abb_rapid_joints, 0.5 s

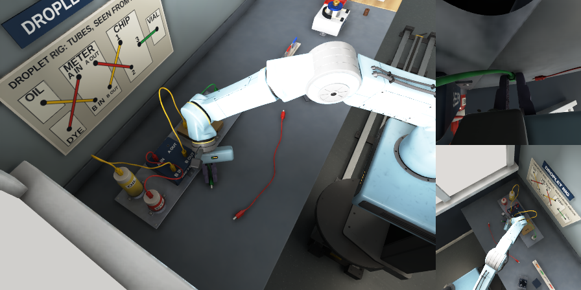R joints -30 62 -5 64 22 85 32, 570 403 866, -40 51 -76, -79 -62 0, 12. Torso joints 495. Camera 351 620 1545, 32 -41 -85, -84 -54 -6
MoveAbsJ [-29.6,61.5,-4.6,63.7,21.8,85.2,32.1], vmax, fine, tool0;
g_MoveTo 12.1;
Set_torso [494.8];

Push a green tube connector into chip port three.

MoveAbsJ [-35.0,57.0,-10.6,64.3,15.0,82.0,36.5], vmax, fine, tool0;
g_MoveTo 0.3;
